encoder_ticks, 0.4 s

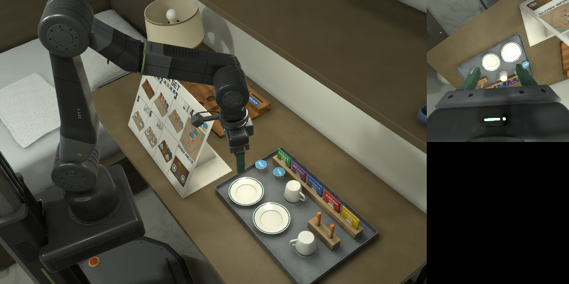R joints 18 22 88 0 70 -7, 456 -196 275, 0 0 -100, 19 98 0, 81. Torso joints 451. Base. Camera 187 -904 1126, 20 66 -72, 92 -38 -10
2252,2300,3047,2050,2849,1970,81,451,0,0,2048

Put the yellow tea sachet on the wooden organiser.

2279,2427,2929,2046,2835,2146,26,451,0,0,2048
